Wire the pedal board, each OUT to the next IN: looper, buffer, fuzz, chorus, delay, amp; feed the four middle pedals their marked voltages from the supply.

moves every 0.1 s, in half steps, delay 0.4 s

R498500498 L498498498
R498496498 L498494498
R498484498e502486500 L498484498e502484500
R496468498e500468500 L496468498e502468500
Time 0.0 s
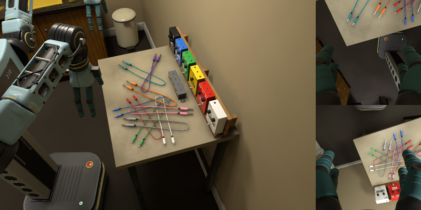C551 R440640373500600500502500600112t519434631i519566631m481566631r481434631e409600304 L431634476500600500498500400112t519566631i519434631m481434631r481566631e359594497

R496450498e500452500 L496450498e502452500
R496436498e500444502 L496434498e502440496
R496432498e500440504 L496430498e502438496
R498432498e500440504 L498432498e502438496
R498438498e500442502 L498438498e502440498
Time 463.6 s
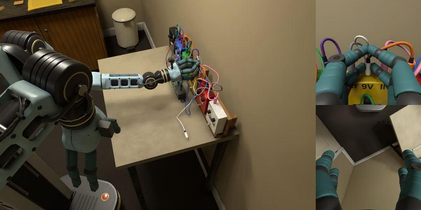C551 R464610307500600500522500597112t519434631i519566631m481566631r481434631e420570247 L535679447596489527527500404000t519505630i519495630m481490631r481510631e410667420

hold
hold
hold
L500510500
L498502500
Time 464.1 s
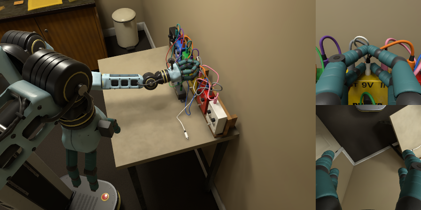C551 R464610307500600500522500597112t519434631i519566631m481566631r481434631e420570247 L535680447596490527527500404000t519504630i519495630m481490631r481510631e410667420

L498498500
L498496500
hold
hold
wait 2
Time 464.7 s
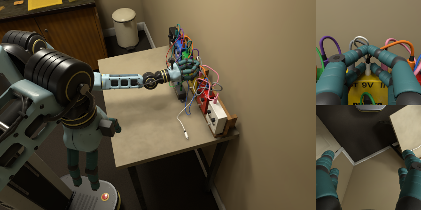C551 R464611308500600500522500597112t519434631i519566631m481566631r481434631e420570247 L535680447596491527527500404000t519504630i519495630m481490631r481510631e409668419

Lt499478485i500534473m500537473r500463473
L498498500t500490494i500519488m500523487r500478487
Lt500505500i500498498m500503497r500498497
Lt500511502i500490501m500495500r500506500
L498498500t500511502i500488501m500494500r500506500
Lt500510502i500491502
Lt500508501i500496501m500494501
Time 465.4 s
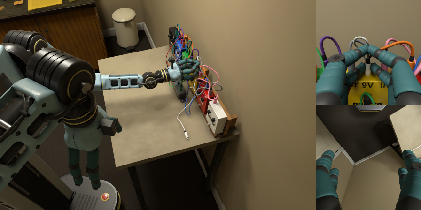C551 R464611308500600500522500597112t519434631i519566631m481566631r481434631e420570247 L535680448596492527527500404000t519505630i519495630m481489631r481510631e409668419

Li500499500r500501500
Lt500506501m500494501r500499500
Lm500494502
Lm500493502
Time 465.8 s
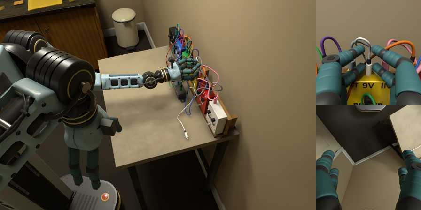C551 R464610308500600500522500597112t519434631i519566631m481566631r481434631e420570247 L535679448596491527527500404013t519514631i519485631m481487630r481516631e409668419

Lt499506502
Lm500493502
hold
Lt500506502m500492502
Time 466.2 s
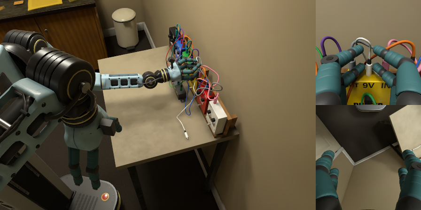C551 R464611308500600500522500597112t519434631i519566631m481566631r481434631e420570247 L535679448596491527527499404015t518516631i519484631m481486630r481515631e409668419

L485498492
L460496483m500492503
L435492473496496498500
L414490462487486494500t501504501
L419488465483482492500t501498499m500502499
L444492476t500495499m500505498e461516437
L471494489m500505498e476500497
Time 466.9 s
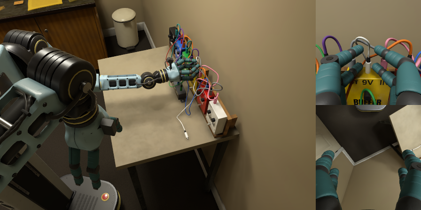C551 R465611308500600500522500597112t519434631i519566631m481566631r481434631e420570247 L531680446596492527527499404020t518520632i519484631m481480633r481515631e404670416

Lm500504499e487490547
L496498502e490480575
Le495470596
Le502458609
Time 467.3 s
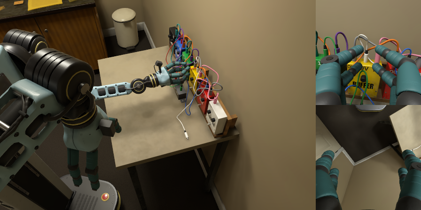C551 R464611307500600500522500597112t519434631i519566631m481566631r481434631e420570247 L521678441593491535534491406016t518517632i519484631m481482631r481515631e396673405

Le513448614
L498502498e524438613
Le534428608
Le545420602
